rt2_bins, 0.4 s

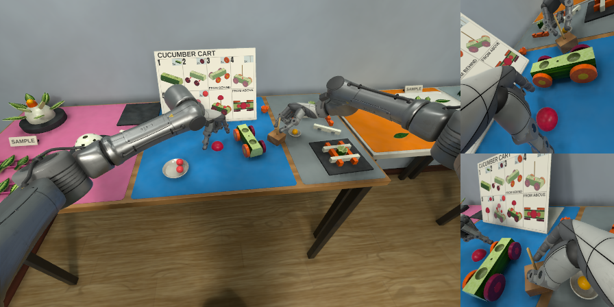R 758 -259 65, -23 70 -67, 97 26 -6, 9, tips 16 32 134, 16 68 135, 7 47 80, -11 44 71. L 734 -15 44, -3 -6 -100, -71 70 -2, 73, tips 9 10 133, 16 -112 134, 7 -47 80, -11 -43 71. Base. Camera 138 -9 557, 71 -6 -71, -9 -100 0

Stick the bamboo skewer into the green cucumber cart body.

0 128 128 128 128 128 128 254 129 132 128 129 123 129 128 128 128 128 128 128 128 128 128 128 128 128 74 128 128 128 128 128 128 128 128 128 128 128 128 128 128 128
